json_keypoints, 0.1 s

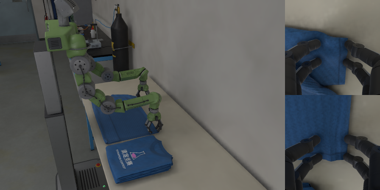R 519 -265 16, 0 0 -100, 100 0 0, 39, tips 18 -27 147, 18 27 146, -18 27 146, -18 -27 146. L 608 190 17, 0 0 -100, 80 -60 0, 39, tips 18 27 147, 18 -28 146, -18 -28 147, -18 28 147. Base. Camera -18 -1499 982, 31 84 -46, 94 -35 0
{"right": {"points": [518.9, -264.7, 136.3, 489.3, -264.7, 16.4, 548.2, -264.9, 16.3], "thumb": [18.3, -27.5, 146.6], "index": [18.4, 27.4, 146.3], "middle": [-18.4, 27.3, 146.3], "ring": [-18.4, -27.2, 146.4]}, "left": {"points": [607.9, 190.0, 137.2, 631.4, 172.0, 17.2, 584.3, 207.7, 17.2], "thumb": [18.5, 27.4, 146.9], "index": [18.4, -27.7, 146.4], "middle": [-18.4, -27.7, 146.6], "ring": [-18.4, 27.6, 146.7]}, "base": [0.0, 0.0, 0.000]}

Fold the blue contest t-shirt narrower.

{"right": {"points": [519.4, -264.2, 133.9, 489.6, -264.1, 13.9, 548.6, -264.4, 13.8], "thumb": [18.1, -27.3, 147.1], "index": [18.4, 27.8, 146.4], "middle": [-18.4, 27.6, 146.4], "ring": [-18.4, -27.7, 146.5]}, "left": {"points": [607.2, 189.8, 133.5, 630.5, 171.9, 13.5, 583.6, 207.4, 13.5], "thumb": [18.5, 26.6, 146.6], "index": [18.4, -27.4, 146.9], "middle": [-18.4, -28.0, 146.7], "ring": [-18.4, 27.9, 146.8]}}
